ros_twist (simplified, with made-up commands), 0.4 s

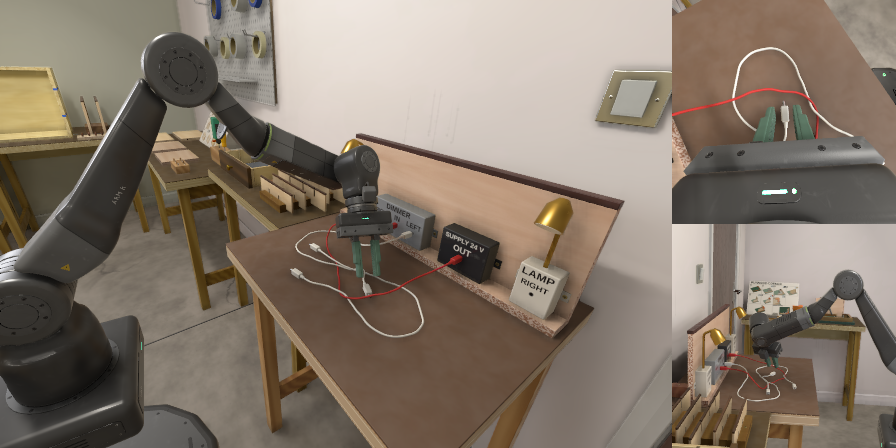R 622 -151 52, -16 -53 -83, -95 30 0, 25. Base. Camera 296 -590 425, 44 78 -44, 88 -48 3

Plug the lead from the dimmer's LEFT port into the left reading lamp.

twist: {linear: {x: 0.000, y: -0.001, z: -0.009}, angular: {x: 0.00, y: 0.00, z: 0.00}}
gripper: {position: 0.025}
cmd_vel: {linear: {x: 0.000, y: 0.000}, angular: {z: 0.000}}
